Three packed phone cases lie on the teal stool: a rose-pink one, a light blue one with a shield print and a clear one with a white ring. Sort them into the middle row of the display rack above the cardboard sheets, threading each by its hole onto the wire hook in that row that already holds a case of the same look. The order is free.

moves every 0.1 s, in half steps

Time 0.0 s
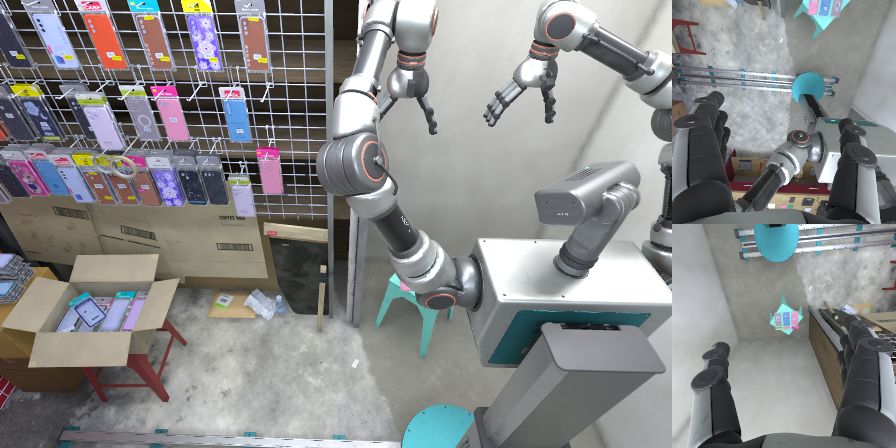C543 R616608470500600500400500502126t500425645i523574647m500574647r477574647e678586424 L539609454500600500600500498126t500576645i523426647m500426647r477426647e507591389

Lt500499500i500501500m500501500r500501500
L500502500t500494500i500506500m500506500r500506500
L500506500t500488500i500512500m500512500r500512500
L500506500t500488500i500512500m500512500r500512500
Lt500490500i500511500m500511500r500511500
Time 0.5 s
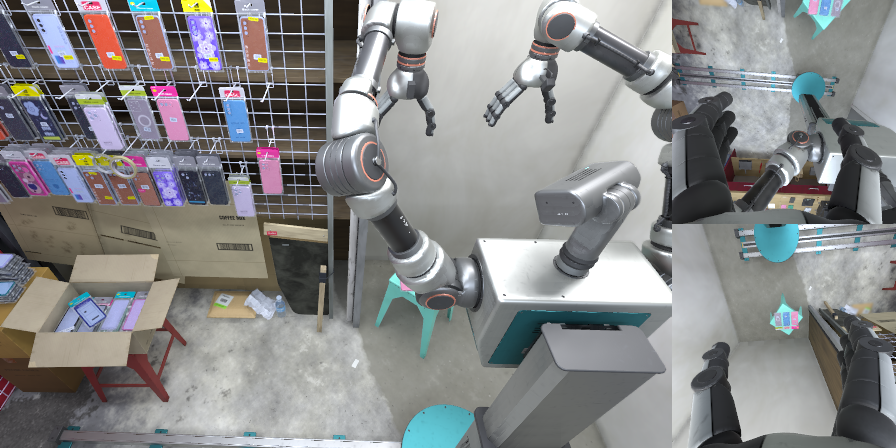C543 R616608469500600500400500502126t500425645i523574647m500574647r477574647e678586424 L539610454500600500600500498111t500566645i523437647m500437647r477437647e507592389

Lt500493500i500511500m500511500r500511500
Lt500494500i500511500m500511500r500511500
Lt500494500i500511500m500511500r500511500
Lt500493500i500511500m500511500r500511500
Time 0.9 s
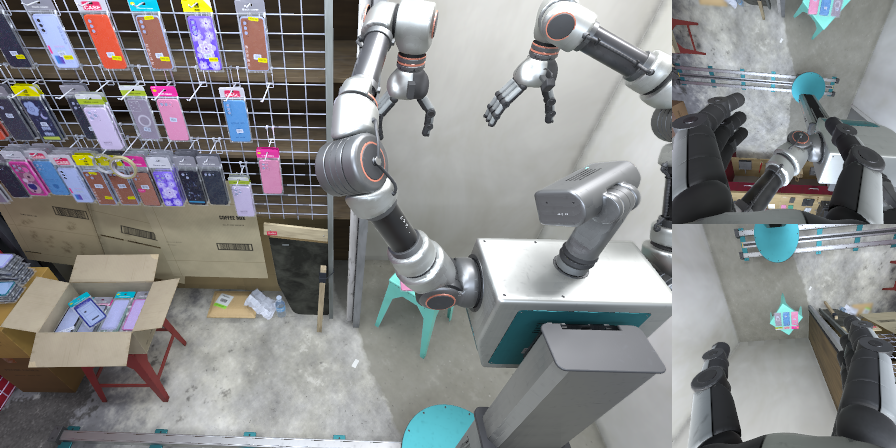C543 R616608469500600500400500502126t500425645i523574647m500574647r477574647e678586424 L539610454500600500600500498091t500558646i523449647m500449647r477449647e507592389

Lt500492499i500504500m500504500r500504500
Lt500491499i500504500m500504500r500504500
Lt500491500 B500500496
Lt500499500i500503500m500503500r500503500 B500501487
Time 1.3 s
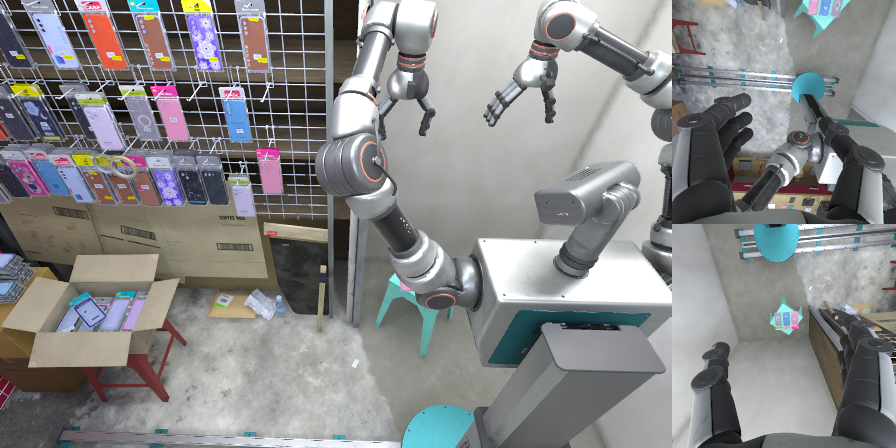C543 R616608469500600500400500503126t500425645i523574647m500574647r477574647e678586424 L539610455500600500600500497077t500550645i523455647m500455647r477455647e507592389

Lt500501500i500501500m500501500r500501500 B500503476
Lt500497500i500501500m500501500r500501500 B500504465
Lt500493500i500503500m500503500r500503500 B500504455
Lt500498500i500500499m500500499r500500499 B500505446
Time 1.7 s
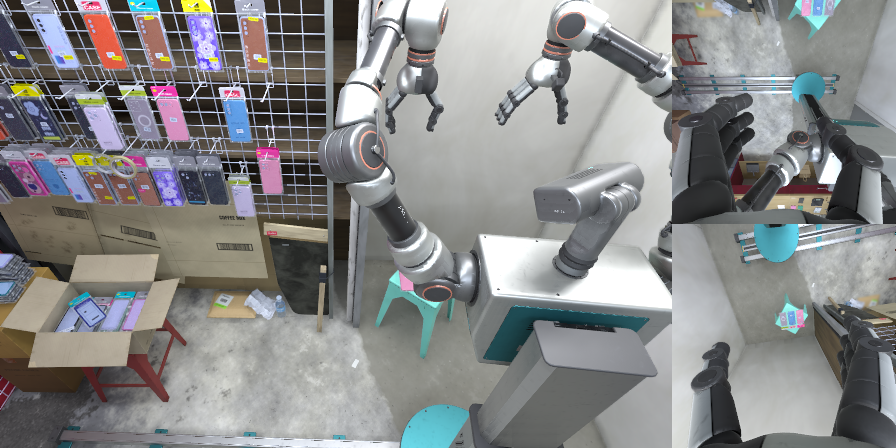C543 R625608470500600500401500513126t500425645i523574647m500574647r477574647e682586418 L547610463500600500599500487073t500548645i523457647m500457647r477457647e508592401

Lt500498500i500501500m500501500r500501500 B499506439
Lt500499500i500499500m500499500r500499500 B498507433
B499508428
B499508424
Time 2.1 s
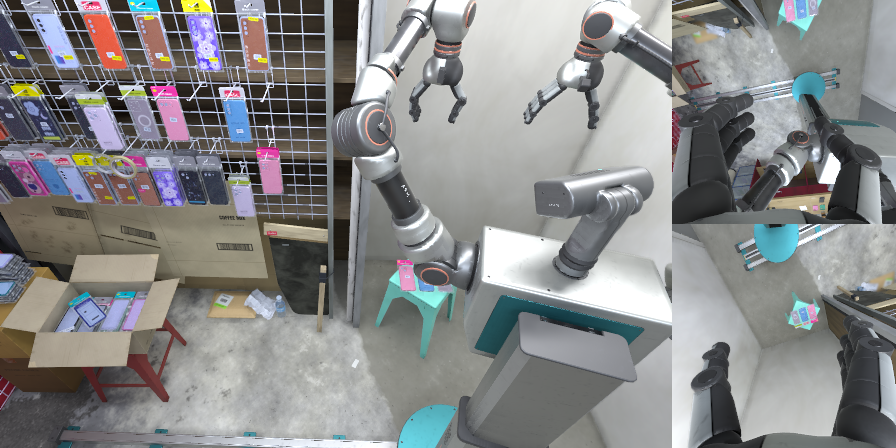C543 R643608467500600500406500533126t500425645i523574647m500574647r477574647e689586405 L565609476500600500595500467071t500546645i523457647m500457647r477457647e514592423

B497508423
B497507423
B497507424
B496507427
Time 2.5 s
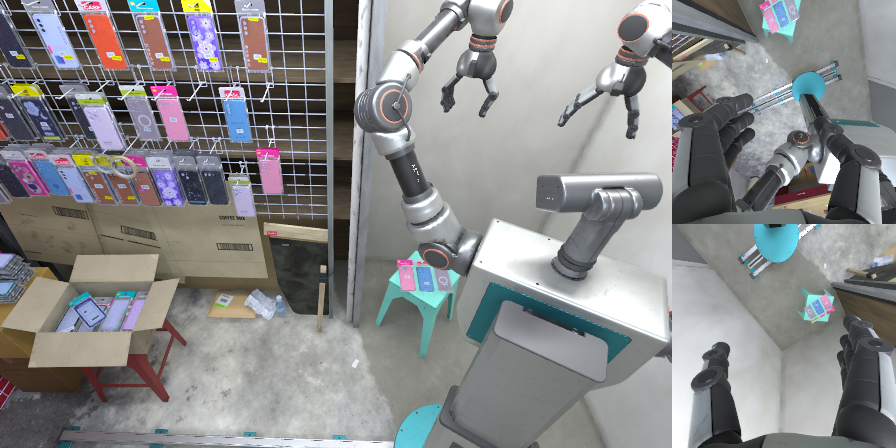C543 R662608459500600500416500554126t500425645i523574647m500574647r477574647e692586388 L589610486500600500584500446070t500545645i523457647m500457647r477457647e527592446

L500500498 B496506431
B497505437
B497505445
B496504454
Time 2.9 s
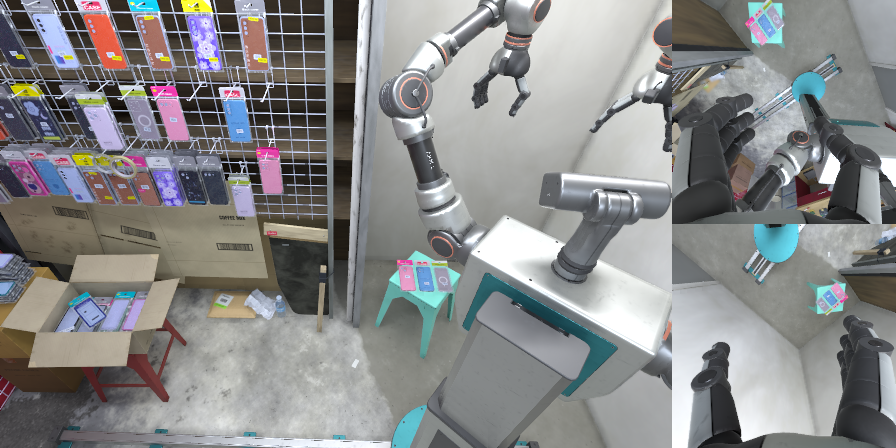C543 R676608448500600500428500569126t500425645i523574647m500574647r477574647e692586372 L609610488500600500572500431070t500545645i523457647m500457647r477457647e541592462

B497503463
B499502473
B499501483
hold
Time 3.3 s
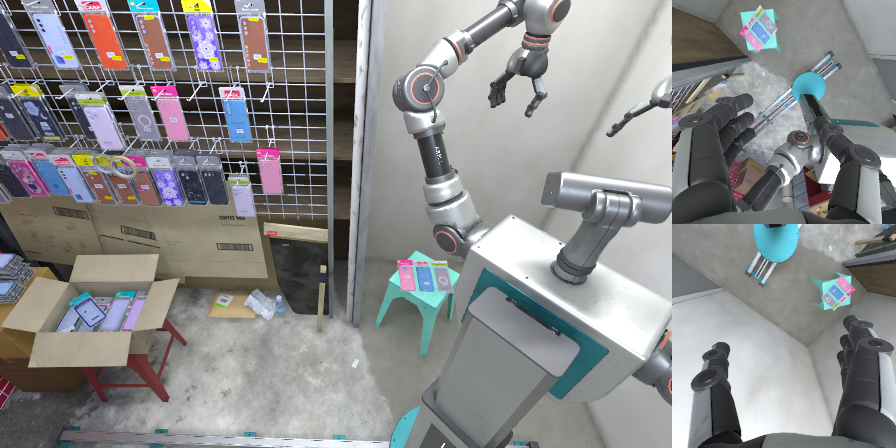C543 R681608442500600500435500576126t500425645i523574647m500574647r477574647e690586365 L619610488500600500566500425070t500545645i523457647m500457647r477457647e548592468

hold
hold
hold
hold
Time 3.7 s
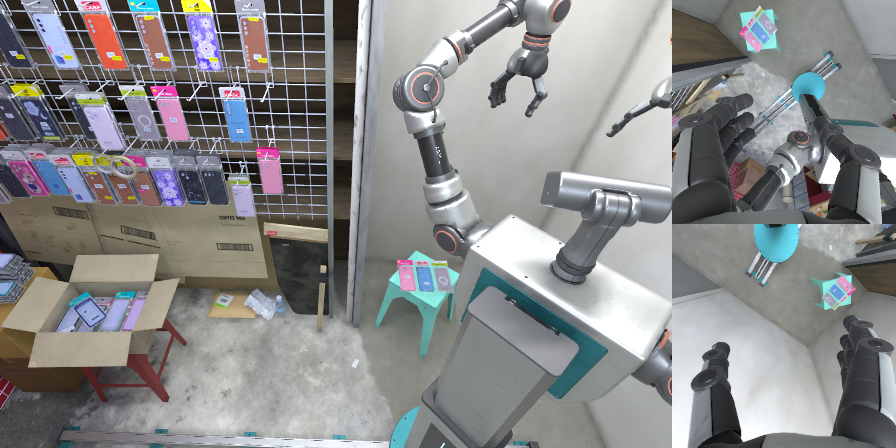C543 R681608442500600500435500576126t500425645i523574647m500574647r477574647e690586365 L619610488500600500566500425070t500545645i523457647m500457647r477457647e548592468

hold
hold
R500504500 L500504500
R500510500e500510500 L500510500e500510500
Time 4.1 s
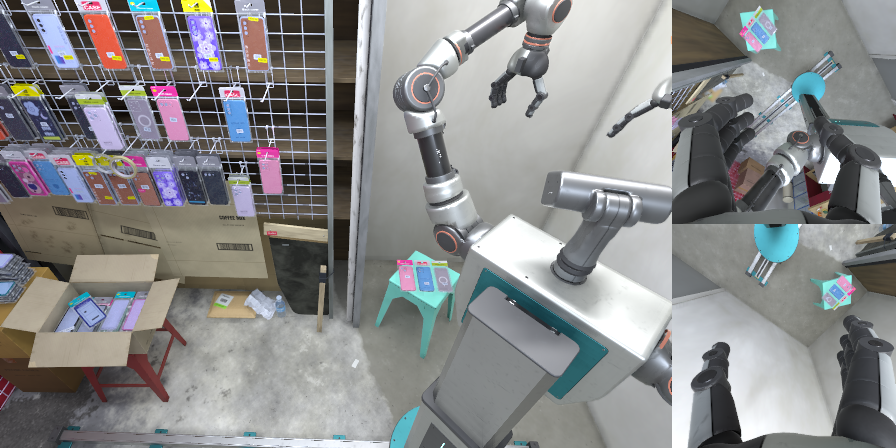C543 R681609442500600500435500576126t500425645i523574647m500574647r477574647e690586365 L619610488500600500566500424070t500545645i523457647m500457647r477457647e548592468

R500516500e498520502 L500516500e502518500
R500524500e498526502 L500522500e502526500
R500530500e500530500 L500530502e500530500
R500534500e498536500 L500536502e500536500
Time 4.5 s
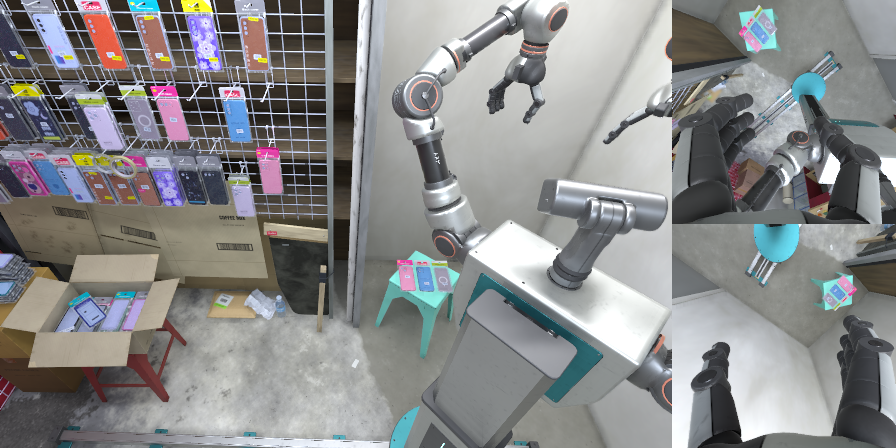C543 R681614442500600500435500576126t500425645i523574647m500574647r477574647e690592365 L619615488500600500566500425070t500545645i523457647m500457647r477457647e548597468

R500540500e500540500 L500540500e500540500
R500546500e504542499 L500546500e498542500
R500552500e506542497 L500552500e494544503
R500548500e504542497 L500548500e496544503
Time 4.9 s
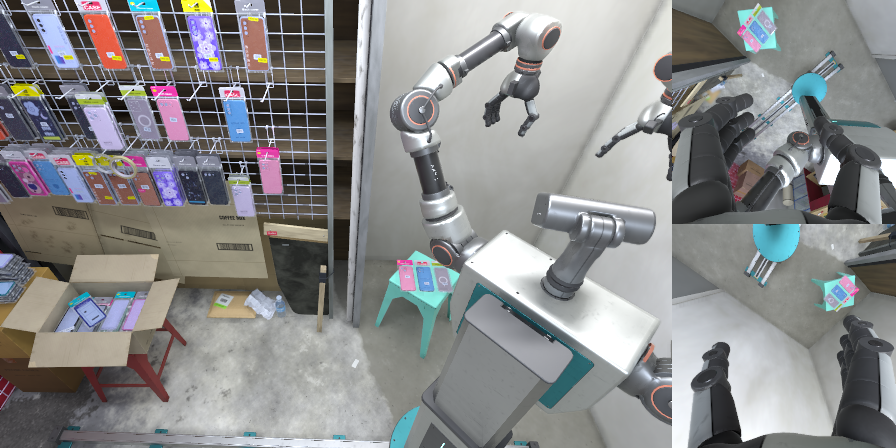C543 R681624442500600500435500576126t500425645i523574647m500574647r477574647e691601365 L619625488500600500566500425070t500545645i523457647m500457647r477457647e548607469

R500544500e502542500 L500544500e498542500
R500540500e500542500 L500540500e500540500
R500540500e498540500 L500538498e500540500
R500540500e498540500 L500540498e500540500
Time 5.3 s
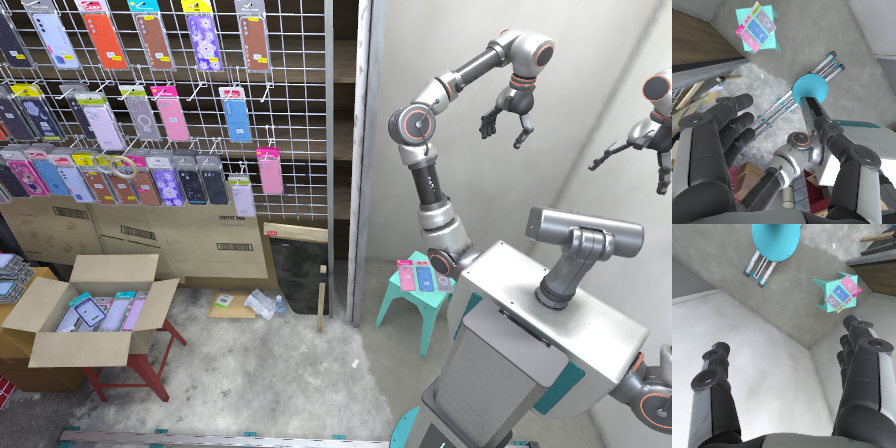C543 R682634442500600500435500576126t500425645i523574647m500574647r477574647e691610364 L619635488500600500566500425070t500545645i523457647m500457647r477457647e548616469

R500540500e500540500 L500542500e500540500
R500538500e500540502 L500540502e500540500
R500540500e500540500 L500540500e500540500
R500540500e500540500 L500538500e500540500
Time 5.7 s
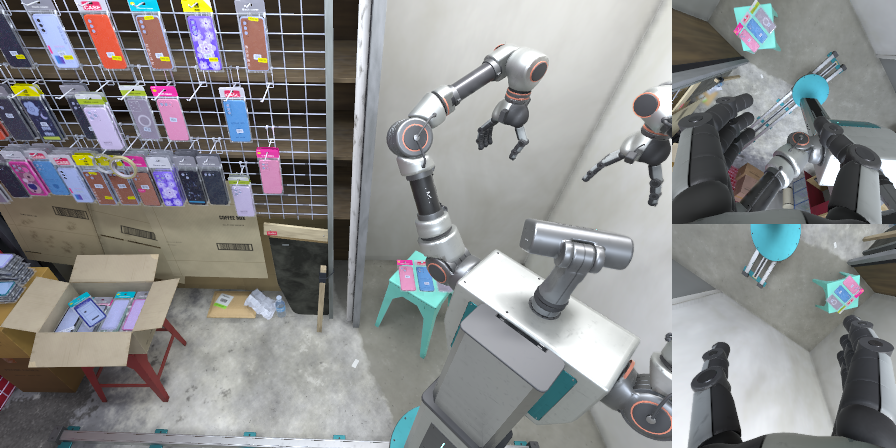C543 R681643442500600500435500576126t500425645i523574647m500574647r477574647e691619364 L619644488500600500566500425070t500545645i523457647m500457647r477457647e547625469

R500538500e498540500 L500538500e500540500
R500542500e500540500 L500542500e500540500
R500542500e500540500 L500542500e500540500
R500538500e500540502 L500538500e500540500
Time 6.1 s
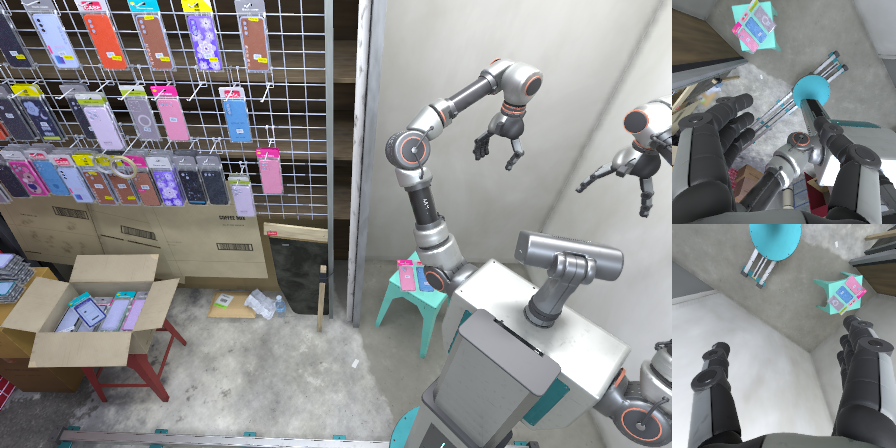C543 R681652442500600500435500576126t500425645i523574647m500574647r477574647e691628364 L619653488500600500566500425070t500545645i523457647m500457647r477457647e547634469

R500538500e500540502 L500538500e500540500
R500538500e498540500 L500538500e500540498
R500542500e500540500 L500542500e500540500
R500542500e502540500 L500542500e500540500
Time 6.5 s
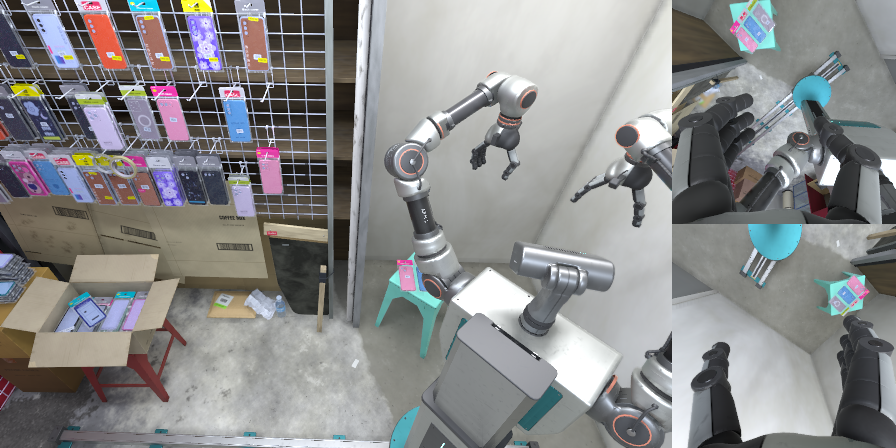C543 R681660442500600500435500576126t500425645i523574647m500574647r477574647e691637364 L619662488500600500566500425070t500545645i523457647m500457647r477457647e547643469

R500540500e500540500 L500540500e500540500
R500538500e498540500 L500538500e500540500
R500538500e498540502 L500536500e502540500
R500540500e500540500 L500540500e500540500
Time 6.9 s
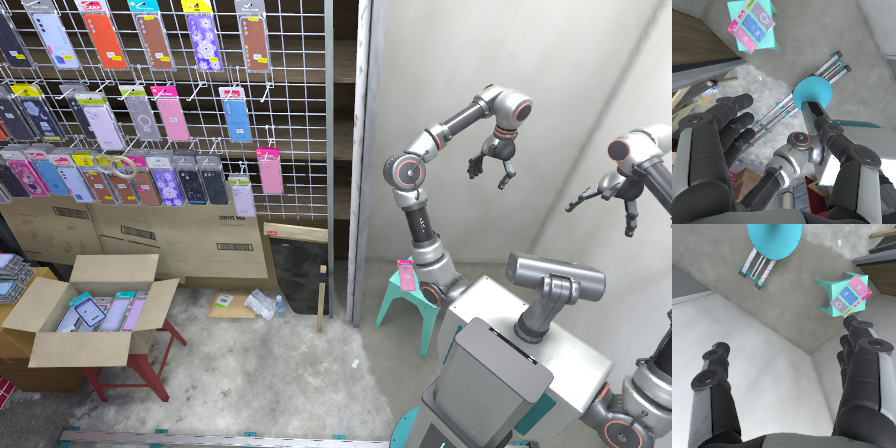C543 R681669442500600500435500576126t500425645i523574647m500574647r477574647e691646365 L619670488500600500566500425070t500545645i523457647m500457647r477457647e548651469

R500540500e500540500 L500540500e500540500
R500540500e500540500 L500540500e500540500
R500542500e500540500 L500542500e500540500
R500540500e500540500 L500540500e500540500
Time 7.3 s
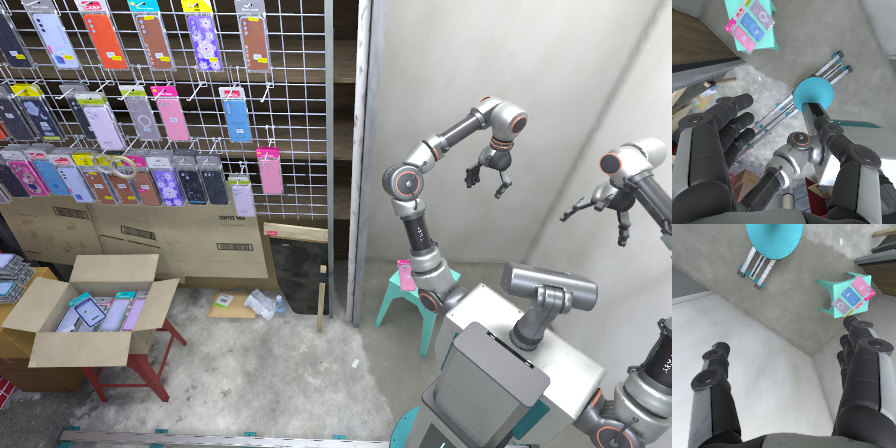C543 R681678442500600500435500576126t500425645i523574647m500574647r477574647e691654364 L619680488500600500566500425070t500545645i523457647m500457647r477457647e547660469

R500538500e500540502 L500538500e500540500
R500538500e500540502 L500538500e500540500
R500540500e500540500 L500540500e500540500
R500542500e500540500 L500542500e500540500
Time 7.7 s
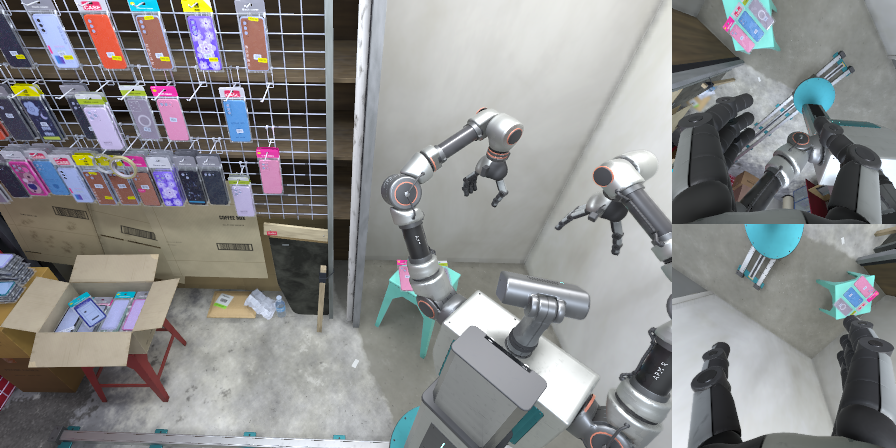C543 R682687442500600500435500576126t500425645i523574647m500574647r477574647e691663365 L619688488500600500566500425070t500545645i523457647m500457647r477457647e548669469

R500540500e500540500 L500542500e500540500
R500538500e498540500 L500538500e500540500
R498538500e498540500 L500538500e500540500
R498540500e500540500 L500540500e500540500
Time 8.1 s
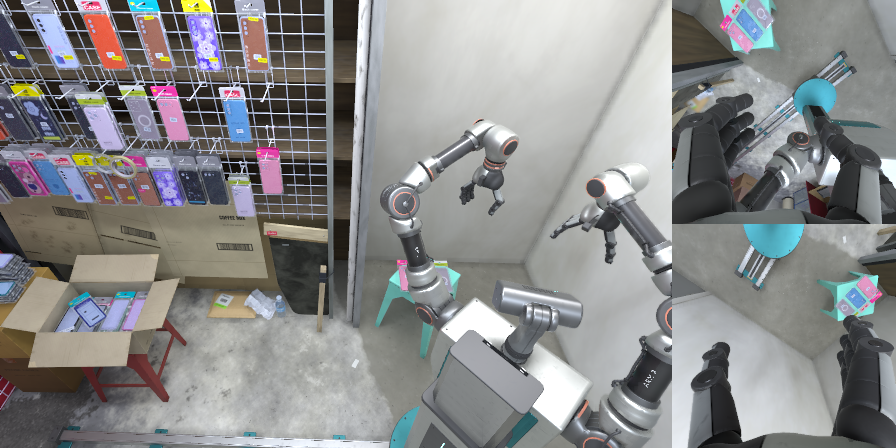C543 R682695442500600500435500576126t500425645i523574647m500574647r477574647e691672365 L619696488500600500566500425070t500545645i523457647m500457647r477457647e548678469

R500540500e500540500 L500538500e500540500
R502536500e498540502 L500536500e502538498
R500530500e495540505 L500530500e504536497
R500524500e495534505 L500524500e504530497
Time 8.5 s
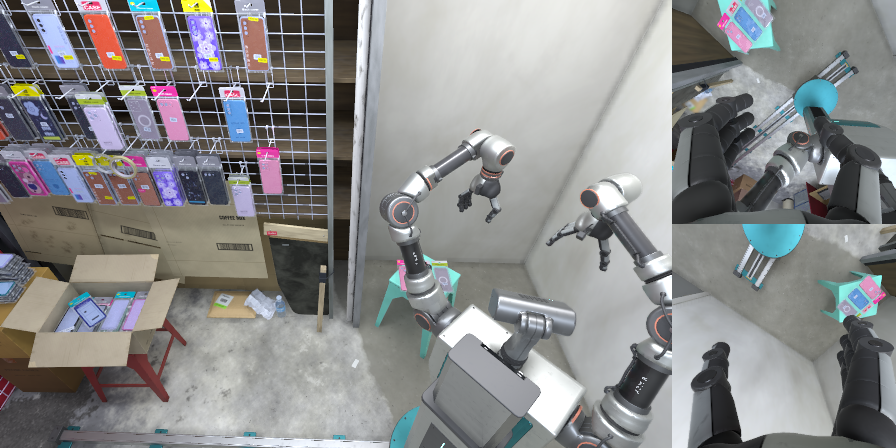C543 R681704442500600500435500576126t500425645i523574647m500574647r477574647e691681365 L619705488500600500566500424070t500545645i523457647m500457647r477457647e548687468

R500518500e496522503 L500518500e502520500
R500510500e500510500 L500510500e500510500
hold
hold
hold
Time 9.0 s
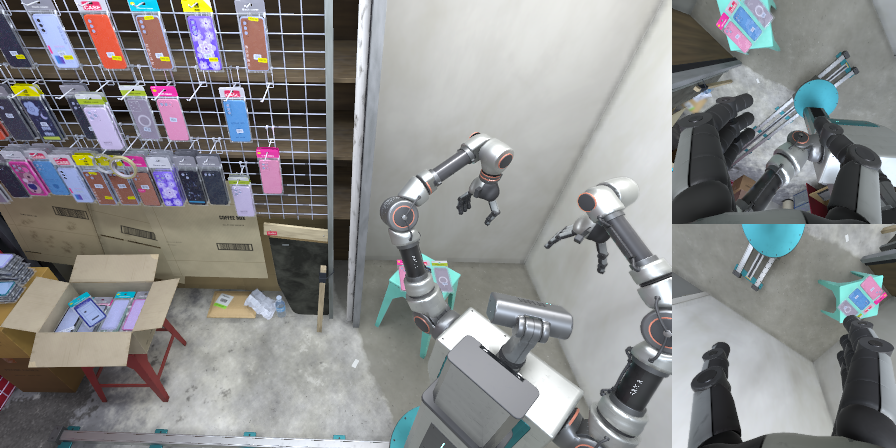C543 R681706442500600500435500576126t500425645i523574647m500574647r477574647e690684365 L619707488500600500566500425070t500545645i523457647m500457647r477457647e548689468

hold
L501506504500498498500
L504510509499498494500
L507512515498496488500
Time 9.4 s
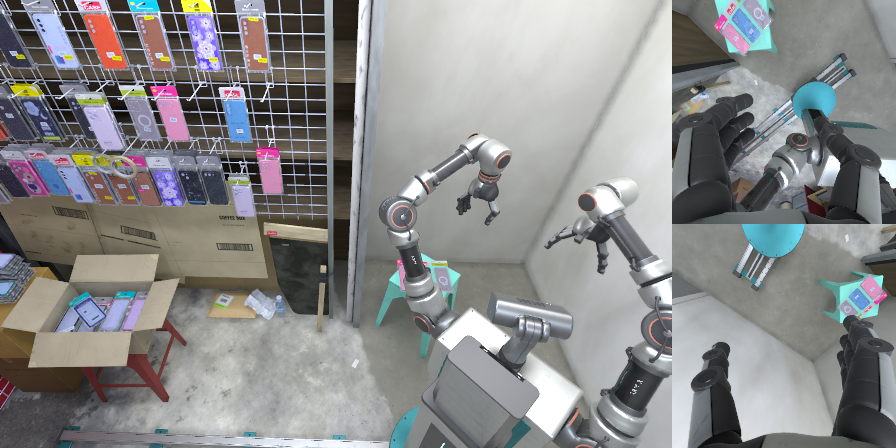C543 R682706442500600500435500576126t500425645i523574647m500574647r477574647e690684365 L620708490503600499566497425070t500545645i523457647m500457647r477457647e548690469

L510518523497494484500
L513522528496492480500
L516526532493488475500
L520528533491486471500
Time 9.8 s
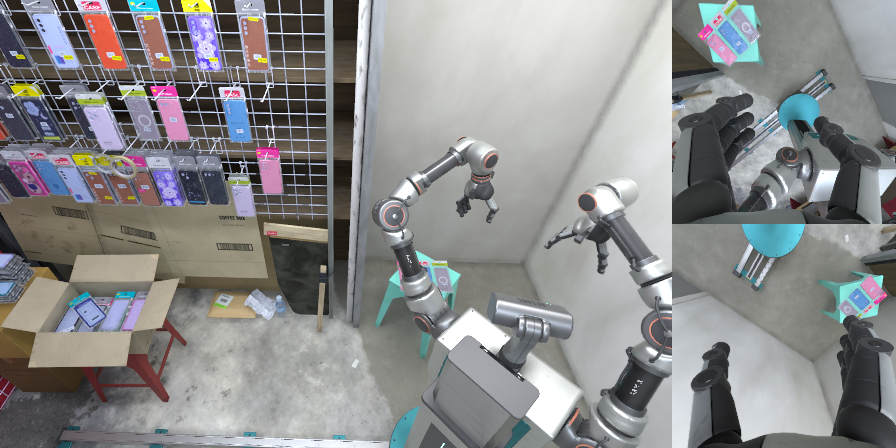C543 R682706442500600500435500576126t500425645i523574647m500574647r477574647e690684365 L623713496520598496570483431070t500545645i523457647m500457647r477457647e543695474

L525530536490484467500e467550543
L529532537487482464500
L532534539484482460500
L536532540480478457500
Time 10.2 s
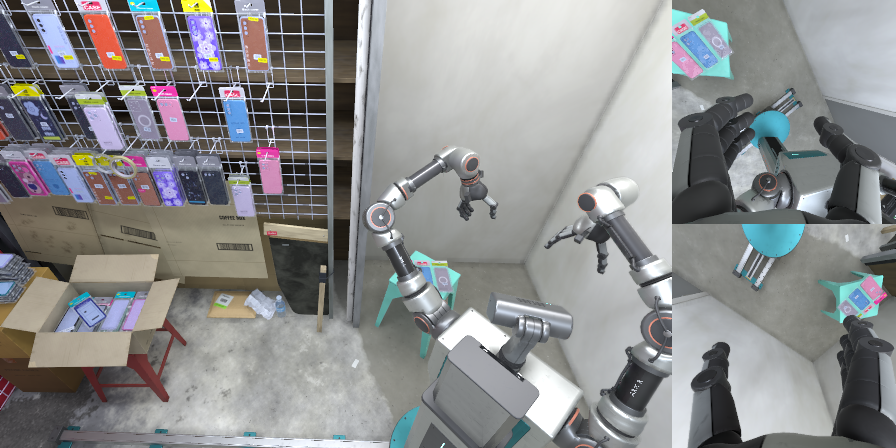C543 R681706442500600500435500576126t500425645i523574647m500574647r477574647e690684365 L631720504547588490570456444070t500545645i523457647m500457647r477457647e535707483

L540528539475476454500
L543524537470476451500
L545520534466474449500
L543514535460472446500e472616548
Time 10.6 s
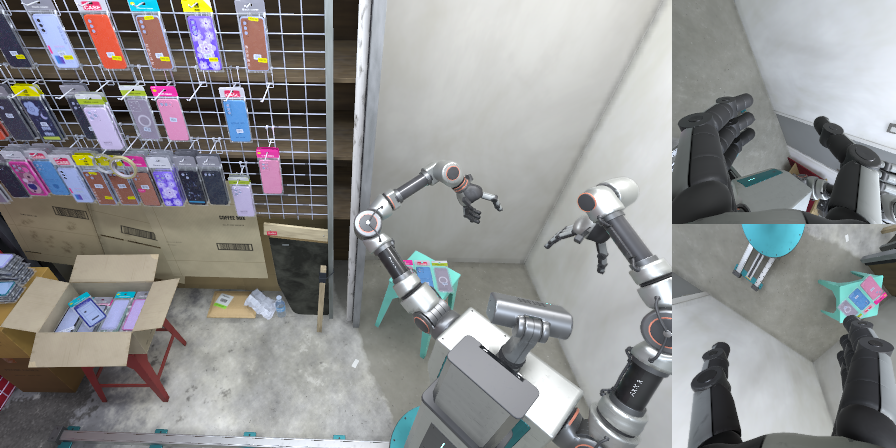C543 R681706442500600500435500576126t500425645i523574647m500574647r477574647e690684365 L641724512578561485556422472070t500545645i523457647m500457647r477457647e528726493

L541508533453472444500
L536502532449474442500
L532496531442476442500
L524492532438476440500
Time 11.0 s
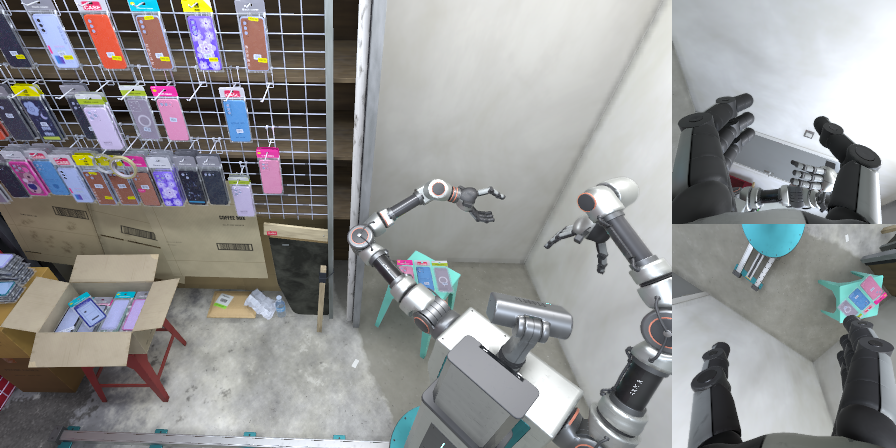C543 R681706442500600500435500576126t500425645i523574647m500574647r477574647e690684365 L649723519598516486518403517070t500545645i523457647m500457647r477457647e525754502

L514488534434478439500
L505482538427482438500
L490478545423482435500
L471480552420482429500
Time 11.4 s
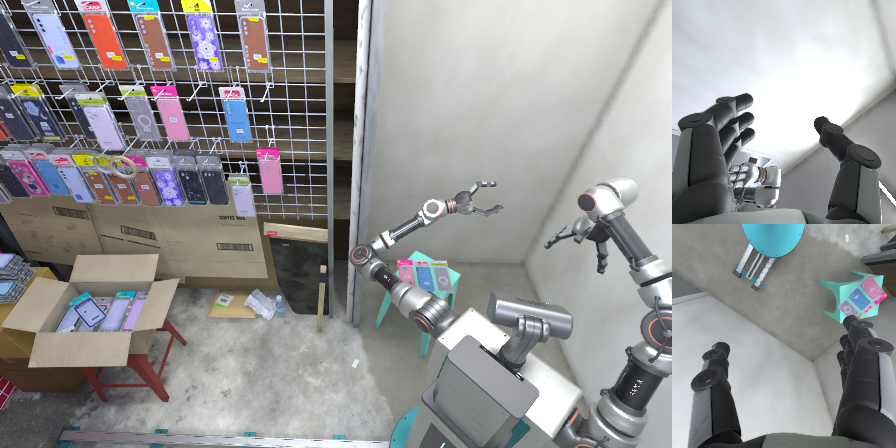C543 R681706442500600500435500576126t500425645i523574647m500574647r477574647e690684365 L648718529594466506470430565070t500545645i523457647m500457647r477457647e529784504

L454488559419484428500
L441502564419486428500
L429520566417488426500e565628468
L422542561417490424500e570618461
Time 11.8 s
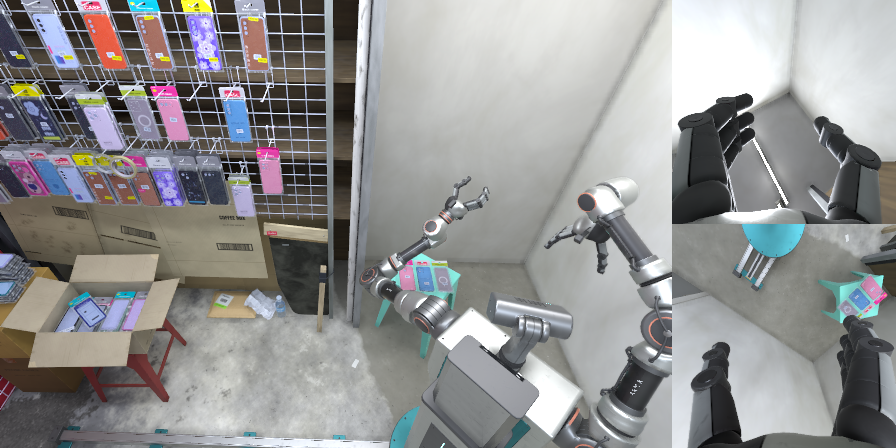C543 R681706442500600500435500576126t500425645i523574647m500574647r477574647e690684365 L634719544563438547444505583070t500545645i523457647m500457647r477457647e541813499

L417564556419490424500e577612453
L414584553419490426500e580602447
L406602552421488423500e579588445
L387618558422480419500e575576445
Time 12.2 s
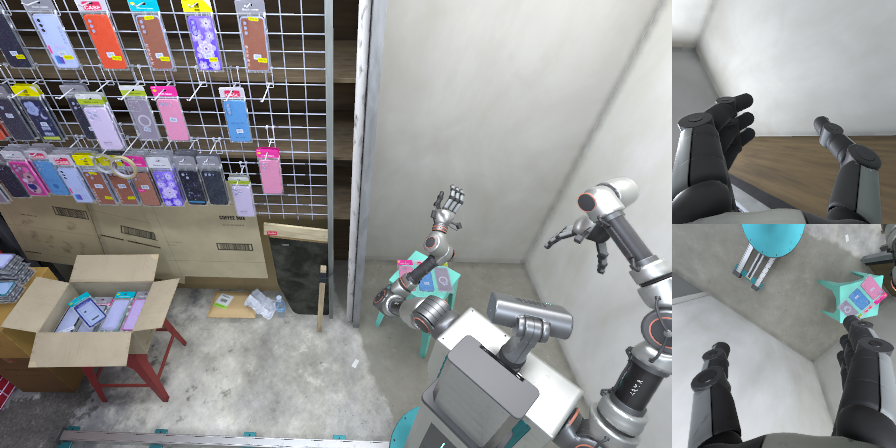C543 R681706442500600500435500576126t500425645i523574647m500574647r477574647e690684365 L616736555529449581459570559070t500545645i523457647m500457647r477457647e556835488

L366640566421472415500e572562448
L358666567420466409500e572550452
L368694557421460403500e578540459
L395716536422456399500e583532464
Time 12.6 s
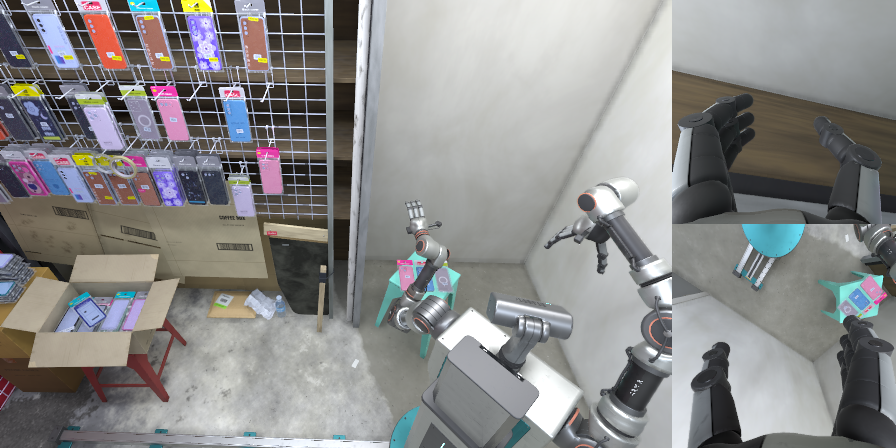C543 R681706442500600500435500576126t500425645i523574647m500574647r477574647e690684365 L583779569486508599525597496070t500545645i523457647m500457647r477457647e571847476

L431722513427454402500e584522468
L468706494435454410500e581514477
L501682482441456422500e576506484
L527654479447460433500e570498491
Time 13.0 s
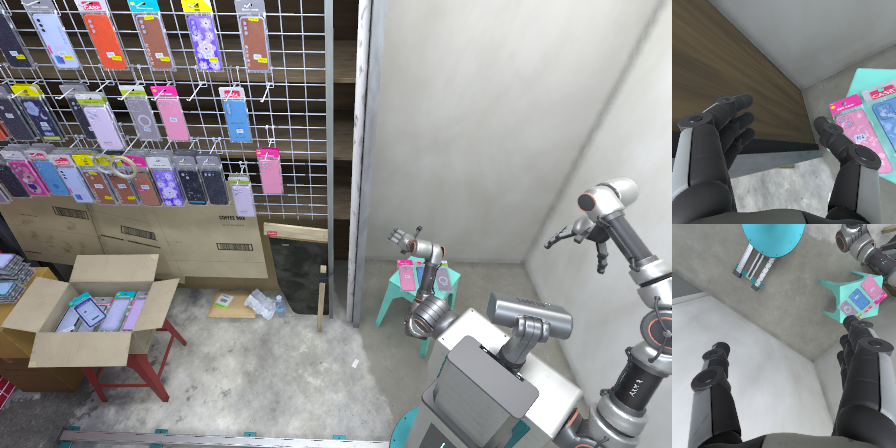C543 R681706442500600500435500576126t500425645i523574647m500574647r477574647e690684365 L578824567481563575582553477070t500545645i523457647m500457647r477457647e588851469

L545626477455464443500e564492496
L555602480461468452500e557492498
L558580481466474461500e549490501
L556564484472478469500e543490500
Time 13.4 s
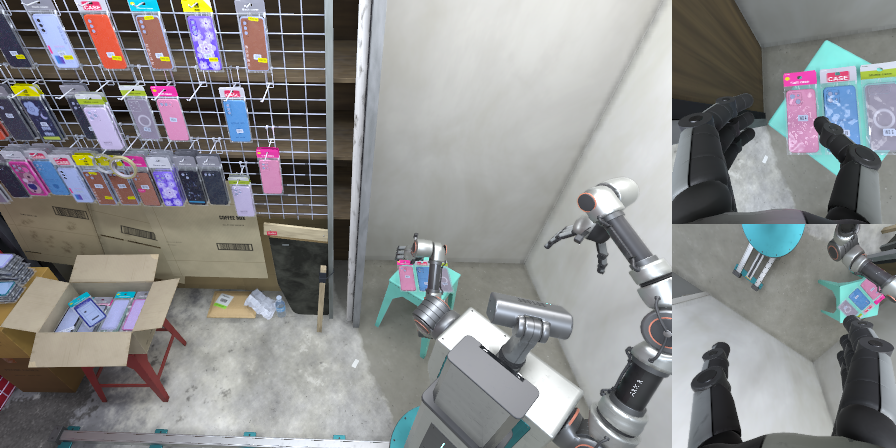C543 R681706442500600500435500576126t500425645i523574647m500574647r477574647e690684365 L590846562492585551598516488070t500545645i523457647m500457647r477457647e601850468

L548550485477482474500e535490502
L540538486480486479500e529490501
L532526488485490486500e521492502
L523516494490494492500e514496501
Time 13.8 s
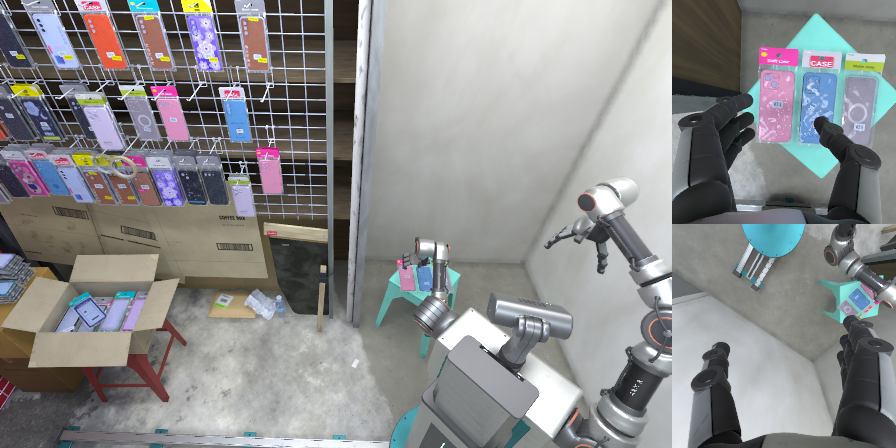C543 R681706442500600500435500576126t500425645i523574647m500574647r477574647e690684365 L599853559500592539600502497070t500545645i523457647m500457647r477457647e607848468

L511508496495496495500e506498501
hold
L500500500
hold
hold
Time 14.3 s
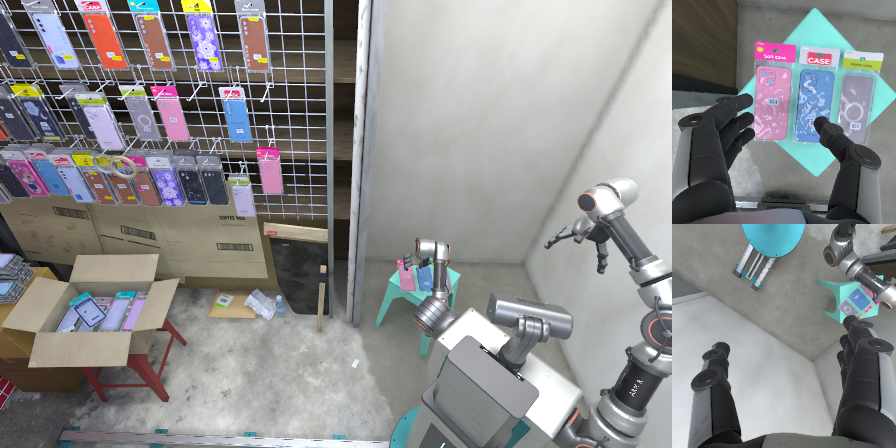C543 R681706442500600500435500576126t500425645i523574647m500574647r477574647e690684365 L600854559501593538600500498070t500545645i523457647m500457647r477457647e608848468

L493520505496500501500
L486542511490500500500
L478564514486502501500
L475574517484502501500
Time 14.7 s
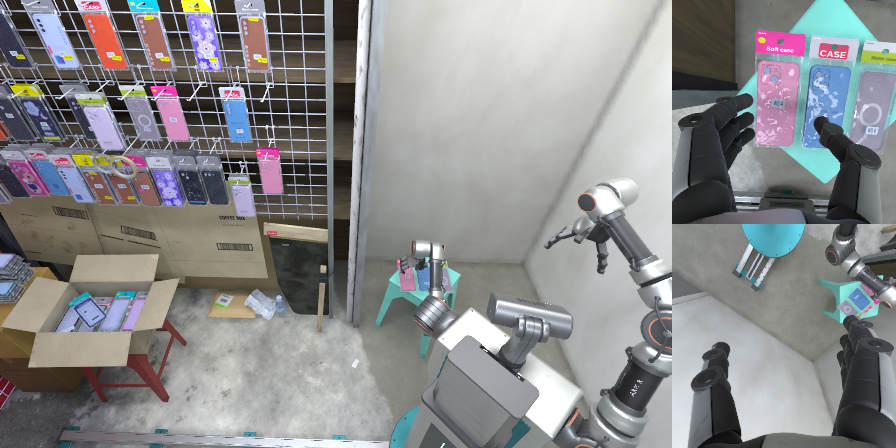C543 R681706442500600500435500576126t500425645i523574647m500574647r477574647e690684365 L596865561501595530600500497070t500545645i523457647m500457647r477457647e606848469

L476564515486500501500
L483544509490500500500
L493522505496500501500
hold
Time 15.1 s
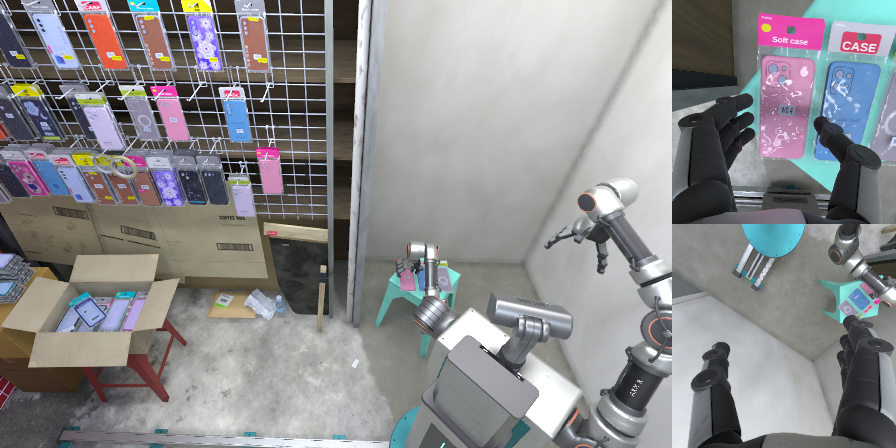C543 R681706442500600500435500576126t500425645i523574647m500574647r477574647e690684365 L593873563500597524600500497070t500545645i523457647m500457647r477457647e603847471

hold
hold
L500504502494500499500
L501510504486500501500
L501514506478500500500
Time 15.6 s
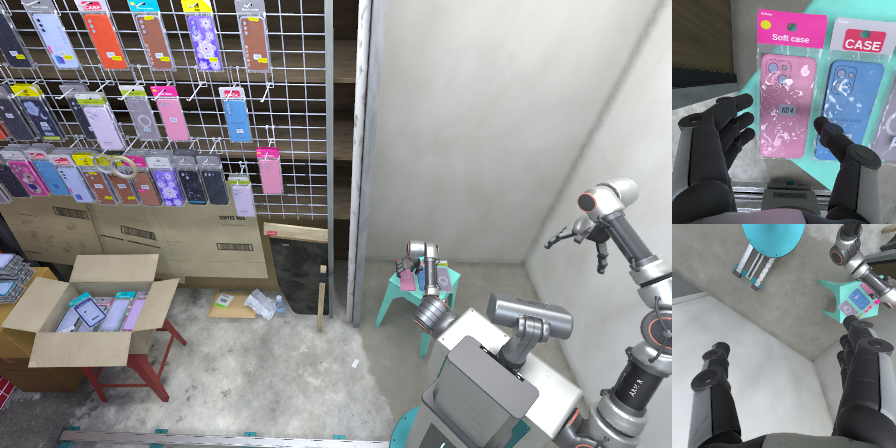C543 R681706442500600500435500576126t500425645i523574647m500574647r477574647e690684365 L593874563500598519600500497070t500545645i523457647m500457647r477457647e603846474

L501518508474500501500
L501520508476500500500
L501520504484500501500
L500522502492500499500
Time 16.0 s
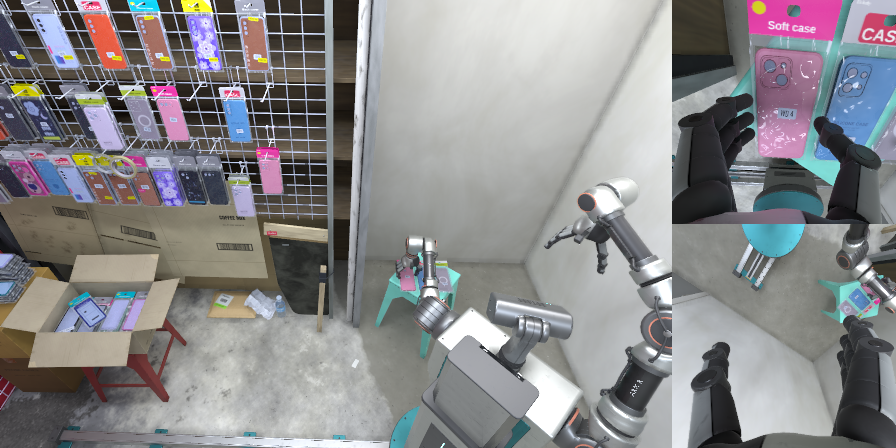C543 R681706442500600500435500576126t500425645i523574647m500574647r477574647e690684365 L594878564500600502600500497070t500545645i523457647m500457647r477457647e602841482

L498522500
L492514501500494500500
L486504503500486500500
L480500504500482500500
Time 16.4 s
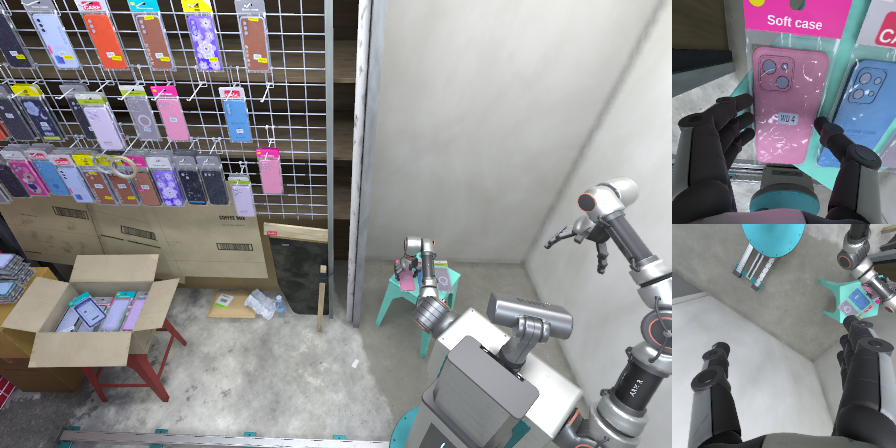C543 R681706442500600500435500576126t500425645i523574647m500574647r477574647e690684365 L593881564500600500600500501070t500545645i523457647m500457647r477457647e602841483

L478502504500478500500
L476502504500476500500t500499499
L476500504500476502500e489498506
L476500504500478502500
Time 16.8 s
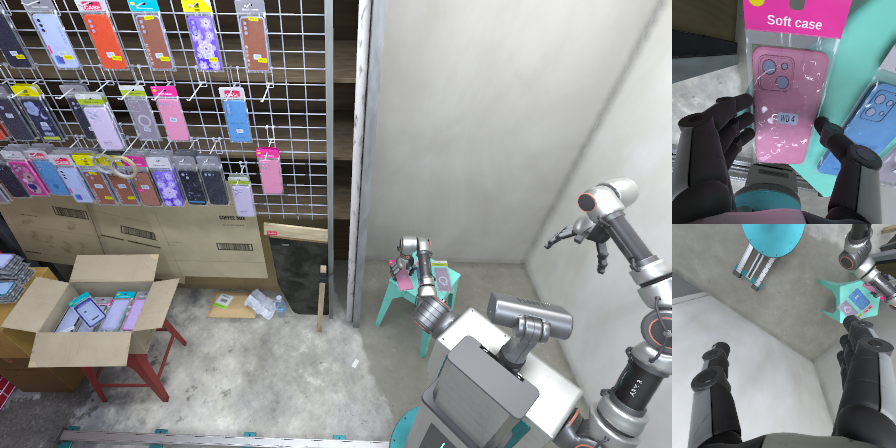C543 R681706442500600500435500576126t500425645i523574647m500574647r477574647e690684365 L587881565500600500598500520070t500545645i523457647m500457647r477457647e601840484

L476502504500478500500
L477500506500476500500
L477500506500476500500
L476502504500478500500
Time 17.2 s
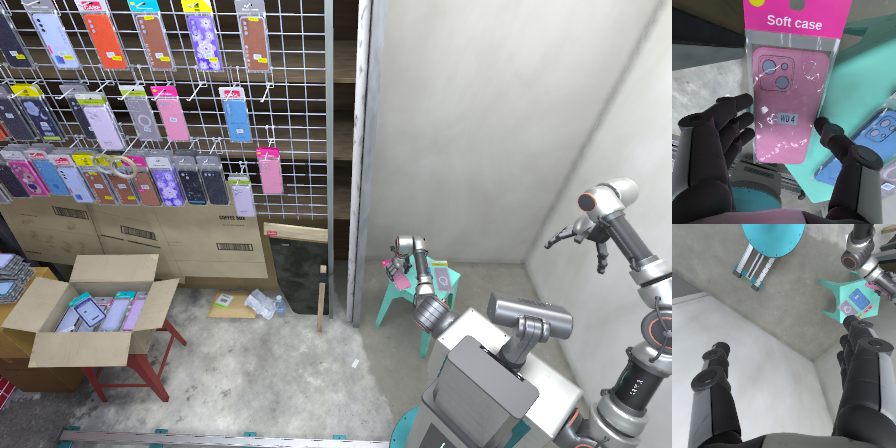C543 R681706442500600500435500576126t500425645i523574647m500574647r477574647e690684365 L582881566500600500593500537070t500545644i523457647m500457647r477457647e600839486

L476500504500478500500
L480500504500480500500t500499501
L486502503500486500500
L492500501
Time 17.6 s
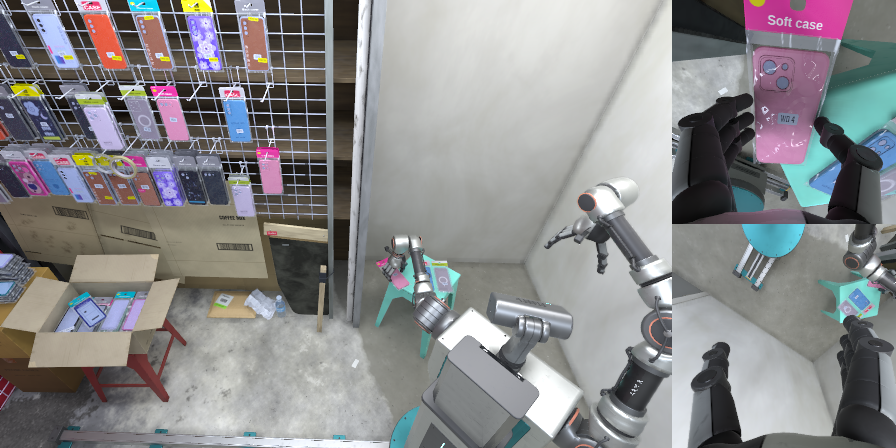C543 R681706442500600500435500576126t500425645i523574647m500574647r477574647e690684365 L578881567501600500587499550070t500545645i523457647m500457647r477457647e599838487

hold
hold
hold
L500496500
L498490500t500503500i500497500m500497500r500497500
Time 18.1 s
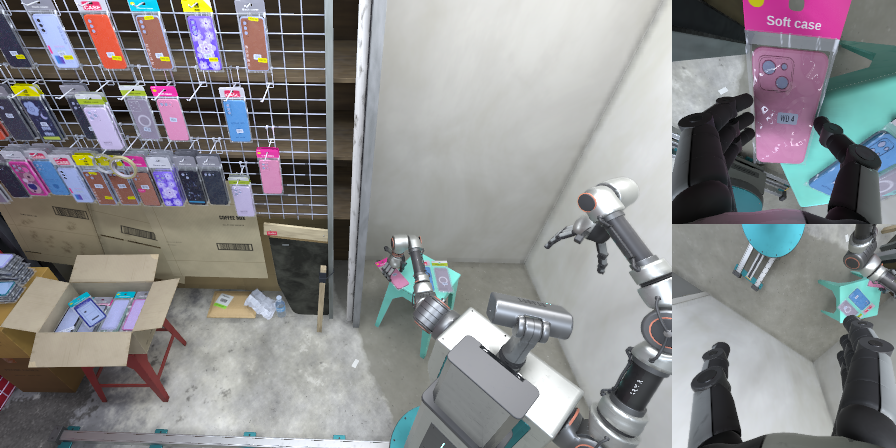C543 R681706442500600500435500576126t500425645i523574647m500574647r477574647e690684365 L577881567500600500586500550070t500545645i523457647m500457647r477457647e599838487

L496490509t500509500i500491500m500491500r500491500
L491494518500502500500t500514500i500486500m500486500r500486500
L485498529
L480500536
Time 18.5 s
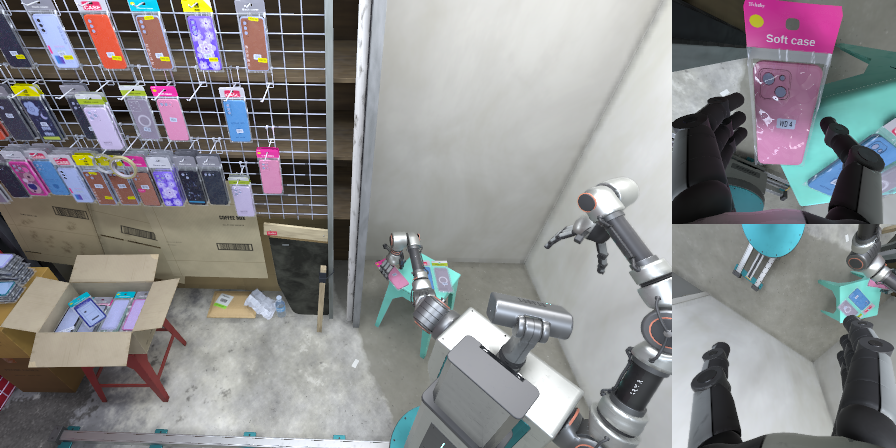C543 R681706442500600500435500576126t500425645i523574647m500574647r477574647e690684365 L575880571500600500587500549092t500555646i523445647m500445647r477445647e597835491

L479504539
L482508534500500502500
L490514524499500506500
L496520513498500509500
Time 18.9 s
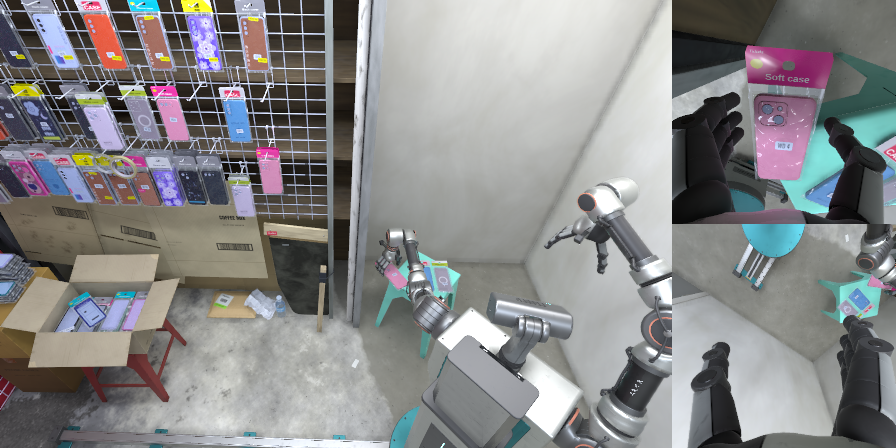C543 R681706442500600500435500576126t500425645i523574647m500574647r477574647e690684365 L572882578498600499587502549097t500558645i523443647m500443647r477443647e593829497

L497520505497500507500
L500516502
L500508500
hold
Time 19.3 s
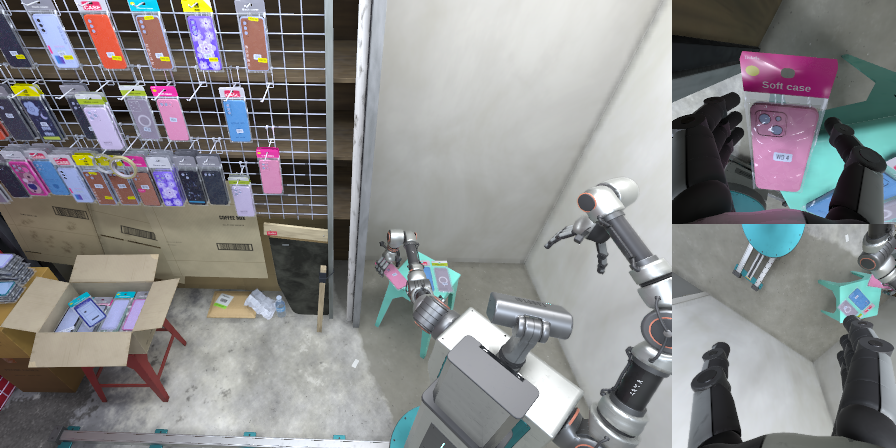C543 R681706442500600500435500576126t500425645i523574647m500574647r477574647e690684365 L571885579495600497587505549097t500558645i523443647m500443647r477443647e592828498

hold
Lt500496500i500502500m500502500r500502500
Lt500493500i500505500m500505500r500504500
Lt500494500r500505500
Lt500497500i500505500m500505500r500505500
Li500505500m500505500r500505500
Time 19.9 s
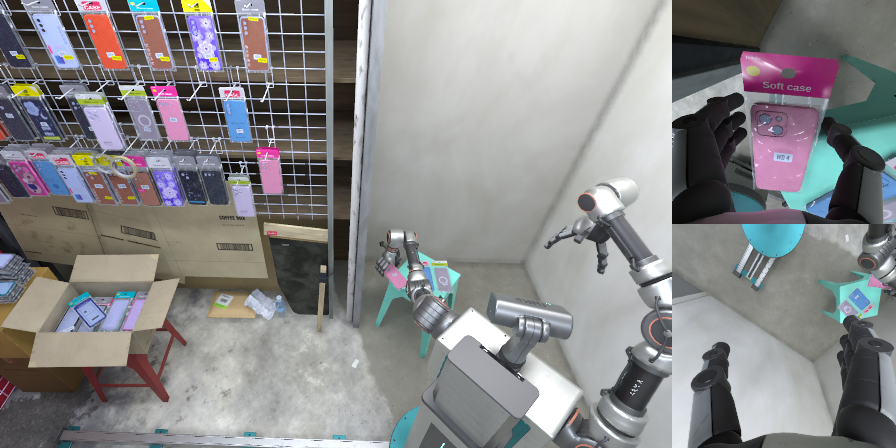C543 R681706442500600500435500576126t500425645i523574647m500574647r477574647e690684365 L571885579495600498587505549087t500553645i523448647m500448647r477448647e592829498

Li500505500m500505500r500505500
Lt500498500i500505500m500505500r500505500
Lt500502500i500505500m500505500r500505500
Lt500499500i500501500m500501500r500501500
